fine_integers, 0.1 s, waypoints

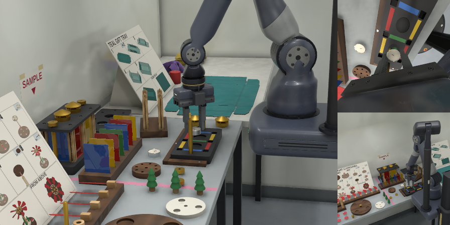R 337 72 81, -1 0 -100, -81 -58 0, 36. Base. Camera 36 1616 620, 23 -93 -30, -97 -23 -3
33652,7204,8123,-27961,14312,136,3577,0,0,0

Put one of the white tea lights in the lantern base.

33610,7180,5671,-28035,14079,186,3165,-3,18,1
